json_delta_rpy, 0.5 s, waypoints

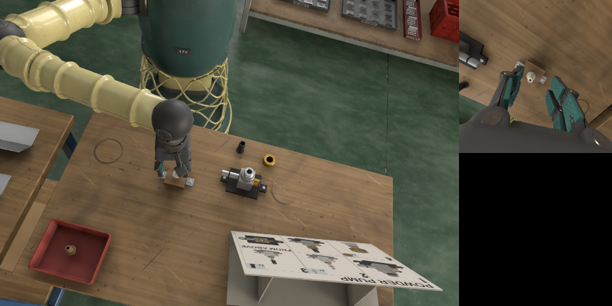R 735 8 116, 1 -1 -100, 5 -100 1, 52. Base. Camera 1119 47 964, -45 12 -88, -1 99 14

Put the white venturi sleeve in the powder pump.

{"arm": {"position": {"x": -13.4, "y": 14.6, "z": -18.3}, "rotation": {"roll": 0.3, "pitch": 0.4, "yaw": -0.1}}, "base": {"forward": -0.1, "left": 0.0, "turn_left": 0.0}}
